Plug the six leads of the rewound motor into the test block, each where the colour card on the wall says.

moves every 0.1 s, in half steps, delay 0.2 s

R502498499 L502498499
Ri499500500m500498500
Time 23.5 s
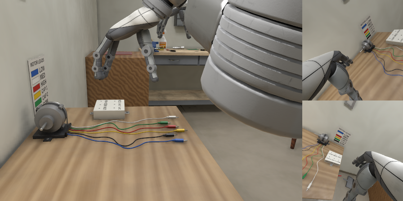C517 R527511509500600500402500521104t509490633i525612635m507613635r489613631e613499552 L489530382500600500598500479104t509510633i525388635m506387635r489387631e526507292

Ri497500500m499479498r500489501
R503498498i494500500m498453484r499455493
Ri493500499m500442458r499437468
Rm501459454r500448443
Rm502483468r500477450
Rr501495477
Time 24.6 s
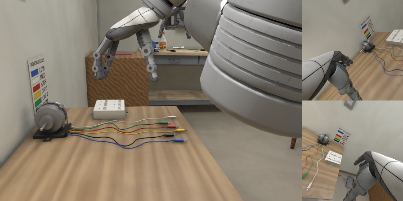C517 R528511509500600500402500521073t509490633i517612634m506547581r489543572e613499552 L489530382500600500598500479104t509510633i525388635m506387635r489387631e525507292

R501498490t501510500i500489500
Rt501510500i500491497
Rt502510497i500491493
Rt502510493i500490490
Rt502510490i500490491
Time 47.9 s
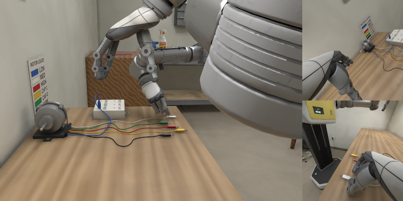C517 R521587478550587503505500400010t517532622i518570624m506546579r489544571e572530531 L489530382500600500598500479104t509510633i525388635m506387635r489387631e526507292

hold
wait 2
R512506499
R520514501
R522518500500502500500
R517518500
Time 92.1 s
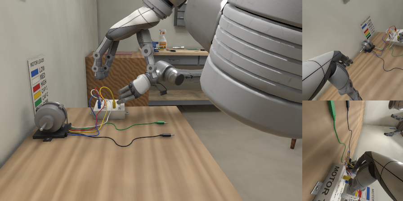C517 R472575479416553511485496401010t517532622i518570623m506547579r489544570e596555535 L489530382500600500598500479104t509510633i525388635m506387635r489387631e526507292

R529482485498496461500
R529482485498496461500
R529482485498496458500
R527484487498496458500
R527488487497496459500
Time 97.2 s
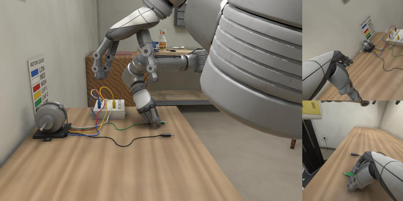C517 R512593463549587498495500400001t518539621i519563622m507548569r489546561e565539521 L489530382500600500598500479104t509510633i525388635m506387635r489387631e526507292

Ri500501500
Rt499496501i499503500
Rt499496501
R500496500t499496501i499503500
R498482501t499496501i500502500
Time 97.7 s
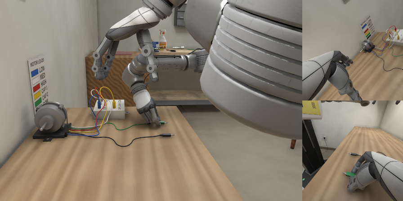C517 R512593463549587498495500400003t518538620i519565622m507548569r489545562e565539521 L489530382500600500598500479104t509510633i525388635m506387635r489387631e526507292

R493470500i501500500
R486466500i500500501m500499505r500499504
R481472501i500501502m500498508r500499506
R488484501t500499501m500498508r500499506
Rm500500506r500499505
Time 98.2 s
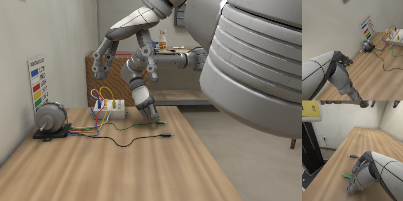C517 R510589463549587498495500400008t517533621i519567622m507548570r489545563e564536521 L489530382500600500598500479104t509510633i525388635m506387635r489387631e526507292

Ri499501500r500499504
Rm500501502
R504500499
R512508499499498498500m500500501
R521516498
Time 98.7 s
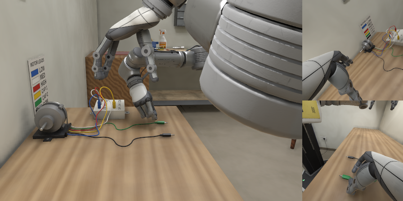C517 R508587464549587498495500400010t517532622i518569624m507547579r489543571e563535520 L489530382500600500598500479104t509510633i525388635m506387635r489387631e526507292

R522520500500496500500
R517520500
R510520501
R504518499
hold
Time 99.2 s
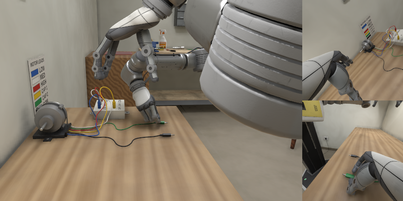C517 R512591463550587499498500400010t517532622i518570624m507547580r489543571e565538521 L489530382500600500598500479104t509510633i525388635m506387635r489387631e526507291

R503504501
Rt500502500i500498500
Rt501504501i501496501
hold
Rt500504501i500496501
Rt501504500i500495500
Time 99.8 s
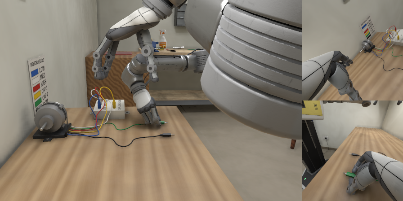C517 R512593463550587499498500400007t517534622i518568623m507547580r489543571e565539521 L489530382500600500598500479104t509510633i525388635m506387635r489387631e526507292

Rt501505500i500495500
Rt501505500i501495500
R503504501t500502499i500498499
Rt500504498i500496497m500500498r500501498
Rt501507497i501493496m500500496r500500497
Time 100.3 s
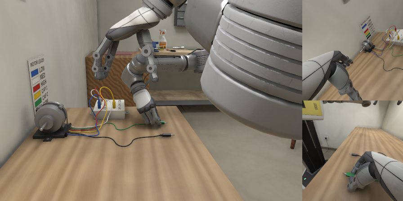C517 R512593463550587499498500400000t518539622i519563624m507547580r489543571e565539521 L489530381500600500598500479104t509510633i525388635m506387635r489387631e526507292

Rt500507498r500500497
Rt500506499i501494498m500500497r500500497
Rt500506499m500500497r500500497
hold
Rt500506498m500500497r500501497
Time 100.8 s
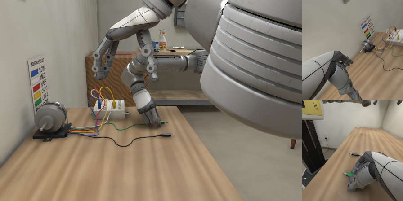C517 R512593463550587499498500400000t518539621i519562623m507547576r489543568e565539521 L489530382500600500598500479104t509510633i525388635m506387635r489387631e526507292

R503494501
R501470502498500501500t500506498m500500497r500501497e495482503
R493444504499500506500t500504499i501496498m500500497r500501497
R478430515501502519500t500502500i501498499m500501497
R465432523501504531500t500502500i500498499m500501500r500501500
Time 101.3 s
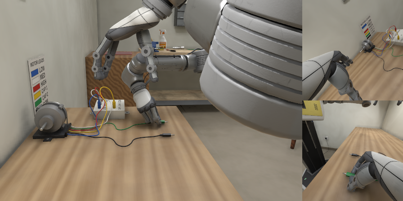C517 R512591464550587499498500400000t518539621i519562623m507547572r489545563e565538521 L489530382500600500598500479104t509510633i525388635m506387635r489387631e526507292

R458442531501504538500r500500502
R456450532502504539500t500502499m500500502
R455454533502506539500t500502499
R456456532502506539500
R456462532502504539500t500503499i501496499m500500501r500500501e514482517
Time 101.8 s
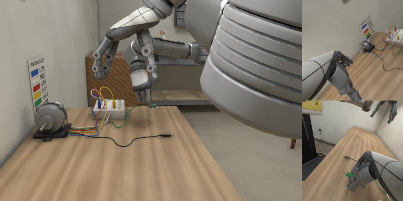C517 R502576470525597499495500400000t518539622i519563623m507548570r489545563e568529528 L489530382500600500598500479104t509510633i525388635m506387635r489387631e526507291

R455468530502504539500t500503499
R455476530502504539500t500503499
R455482530501504540500t500504499
R456488532501504540500t500505499i500495498m500500499r500500499
R456496532502506539500t500506498m500500498r500501498
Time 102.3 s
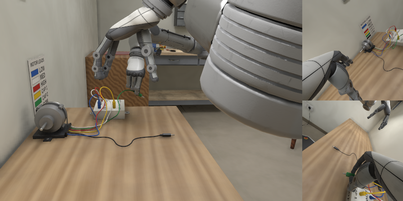C517 R490567477494600500491500400000t518539622i519563624m507548572r489545564e573525533 L489530382500600500598500479104t509510633i525388635m506387635r489387631e526507291

R455502530502506539500t500506498i501494497m500501497r500501497
R455506530501504540500t500507498i501493497
R455508530501504540500t500507498
R457510529503504541500t500507498i501492497m500500499r500500499
R465512523503504541500t500507498e519532504
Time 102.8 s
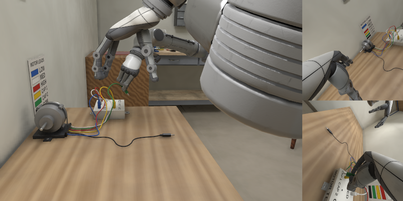C517 R474566487457590503487497401000t518539622i519562624m507549569r489546561e579530536 L489530382500600500598500479104t509510633i525388635m506387635r489387631e526507292

R475516517503504541500
R488516508505504540500
R497518499505504540500
R502518496504502538500
R504522495503502534500
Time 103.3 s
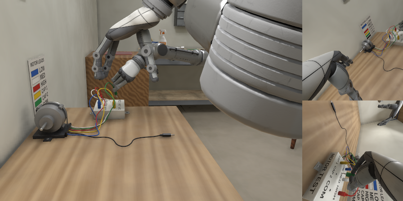C517 R465568493428569508485495401000t518539622i519562624m507549568r489546560e586539538 L489530382500600500598500479104t509510633i525388635m506387635r489387631e526507291

R504526495504500524500t500507497
R504526495502500513500t500507497
R502516499t500505498i501494497
Rt500503499i501497498
R502498499501500502500t500503499m500499502r500499502
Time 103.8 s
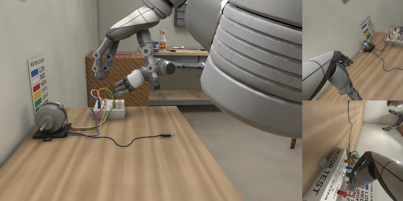C517 R464574492414550510485495401000t518540622i519562624m507549568r489546560e594550537 L489530382500600500598500479104t509510633i525388635m506387635r489387631e526507292

Rt500503499m500499503
Rt499503499r500499503
Rt499503500m500500502
R502500499
R503504498
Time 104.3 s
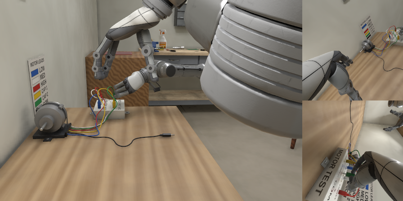C517 R464574492413549511485495401000t518539622i519562624m507548571r489545563e594551537 L489530382500600500598500479104t509510633i525388635m506387635r489387631e526507292

R503508498
R502508499
R502506499
hold
Rt500505498
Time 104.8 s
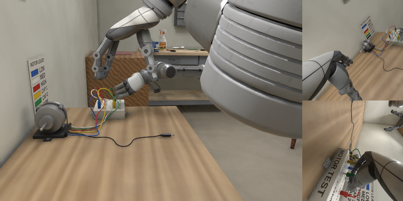C517 R464576492413549511485495401000t518539623i519562623m507548572r489545564e594552536 L489530382500600500598500479104t509510633i525388635m506387635r489387631e526507292

Rt500505498i500496499
Rt500507498i500494498m500500499r500501499
Rt501514495i502487494
Rt502523489i504479487
R502504499t503530484i506473481m500500499r500500499
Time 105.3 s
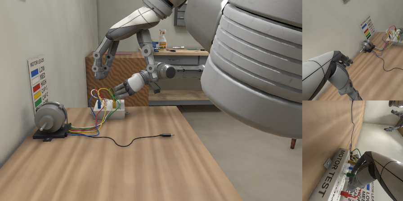C517 R464576492413549511485495401000t518539622i519562624m507548571r489545563e594552536 L489530382500600500598500479104t509510633i525388635m506387635r489387631e526507292

R502508499t503529484m500501498r500500498
R502514499t503529485i505473481
R502516499t503529485
R500518500t503529485m500500499
R500520500t503529485r500501499
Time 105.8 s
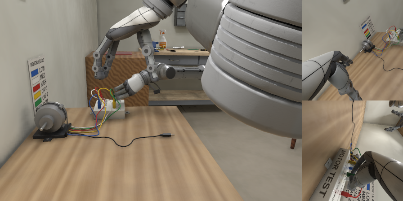C517 R464577492413549511485495401000t518541621i519561623m507548569r489546561e594552536 L489530382500600500598500479104t509510633i525388635m506387635r489387631e526507292

R502524499t503529485i506473482
R502528499t503529485
R500528500t504529485
R500524500t503529485
Rt503529485
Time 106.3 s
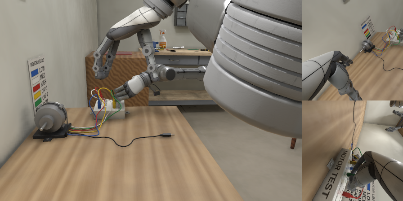C517 R464578492413548511485495401000t518540621i519561622m507548568r489547560e594553536 L489529382500600500598500479104t509510633i525388635m506387635r489387631e525507292

Rt503529485
Rt503529485
R502514499t503529485
R502508499t503529485
R502500499t503529485
R502494499t503529485
R502494499t503529485
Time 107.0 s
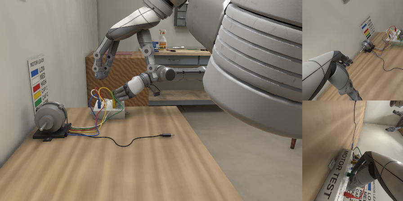C517 R464579492413548511485495401000t518540621i519561622m507548568r489547560e594553536 L489530382500600500598500479104t509510633i525388635m506387635r489387631e525507292

R502494499t503529485
Rt503526487i505476484m500500499
Rt503523490i505479487
Rt503527487i505475484
R503498498t504529485i506473482
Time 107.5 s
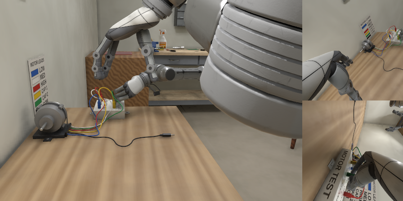C517 R464579492413549511485495401000t518540621i519561623m507548567r489547560e594553536 L489530382500600500598500479104t509510633i525388635m506387635r489387631e526507292

R503502498t503527487i505476484
R502506499t501513495i502488494
R502506499t500499500i499500500
hold
Ri500501500
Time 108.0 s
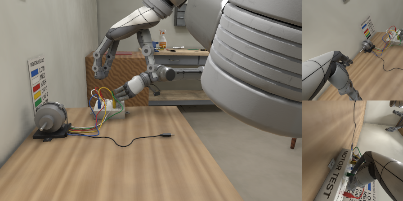C517 R464579492413548511485495401000t518540622i519561623m507548567r489547560e594553536 L489529382500600500598500479104t509510633i525388635m506387635r489387631e526507292

Rt500500499
Rt500499499i500502499
Rt499495500i499506500m500499502r500499502
Rt499494500i499508500m500499506r500498505
R505498497i499509501m500500508r500499506
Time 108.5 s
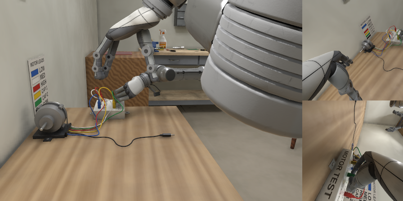C517 R464580492413549510485495401002t518537621i519563623m507548567r489547560e595553536 L489530382500600500598500479104t509510633i525388635m506387635r489387631e525507292

R519482492t500498500i499509501m500501508r500499506
R537462487501500497500t500500501i499508502m499500506r500499505
R549454477500500486500i499506502m499499505r500498504
R551458465499498474500i500500501r500499503
R543470457499496467500i500496500
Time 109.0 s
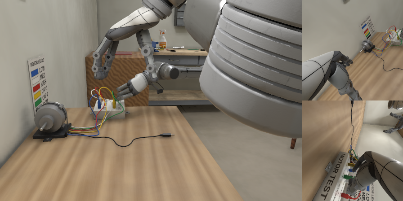C517 R469575491414550510485495401012t517532622i518573624m507548578r489544569e597552538 L489530382500600500598500479104t509510633i525388635m506387635r489387631e526507292

R536478454499496462500
R534484450499496460500
R534484450499494460500
R533484452499494460500
R533486452498494458500
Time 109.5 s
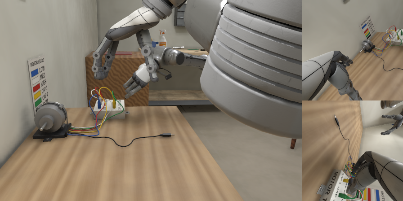C517 R480570479433574508487499401010t517532622i518571624m506547580r489544571e593543540 L489530382500600500598500479104t509510633i525388635m506387635r489387631e526507292

R531490450498496458500
R531494450498496461500
R529498449498496461500
R529500449499494460500
R529504449499494460500
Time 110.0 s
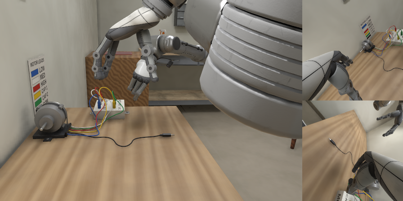C517 R489569467464593504491501400010t517532622i518571624m506547580r489544571e581534536 L489530382500600500598500479104t509510633i525388635m506387635r489387631e525507292

R529508449498496461500
R529512449498496461500
R529516449499496460500
R528520448499496460500
R528524448498496461500
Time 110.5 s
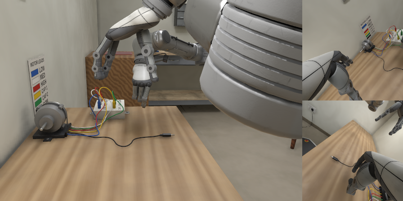C517 R498572453499600502496502400010t517532622i518571624m506547580r489544571e569532527 L489530382500600500598500479104t509510633i525388635m506387635r489387631e526507292

R528524448499496462500
R528524448499496462500
R528530452499496462500
R529534461498496465500
R529540475499496474500
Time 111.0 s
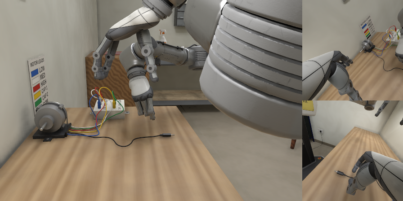C517 R506578439534594501501501400010t517532622i518571624m506547580r489544571e558535515 L489530382500600500598500479104t509510633i525388635m506387635r489387631e526507292

R528540491499498481500
R519526499
hold
hold
hold
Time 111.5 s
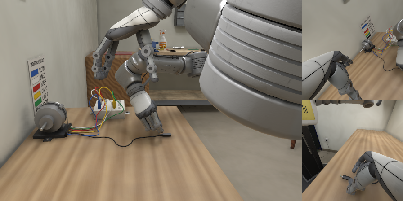C517 R512587435551586502503500400010t517532622i518571624m506547580r489544571e555541508 L489530382500600500598500479104t509510633i525388635m506387635r489387631e526507292

hold
hold
R502498503
hold
R501498502
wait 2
R511508502
R520518501500498500500
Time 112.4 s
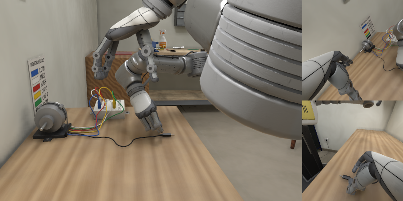C517 R512587435550586502503500400010t517532622i518571624m506547580r489544571e556541508 L489530381500600500598500479104t509510633i525388635m506387635r489387631e526507292

R521522503
R516522502
R510520501
R506518501
R503510501
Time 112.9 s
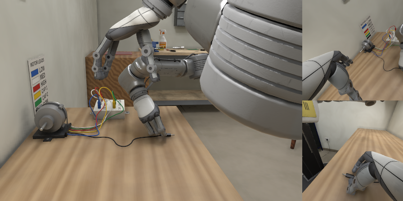C517 R515590435550586502504500400010t517532622i518571624m506547580r489544571e558544509 L489530381500600500598500479104t509510633i525388635m506387635r489387631e526507292

Ri500499500
Rt500503500i500496500
Rt501505500i501495500
hold
Rt500504500i500496500
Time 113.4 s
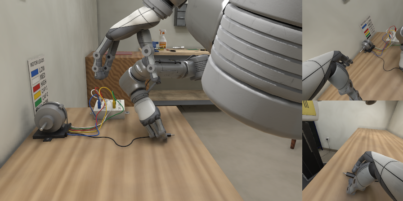C517 R516593435550586502504500400010t517532622i518570623m506547580r489544571e558545509 L489530381500600500598500479104t509510633i525388635m506387635r489387631e526507292

Rt501504501i500496501
Ri500496501
Rt500504501i500496501
Rt500501499i500499499
Rt500504498i500496497m500500498r500500498
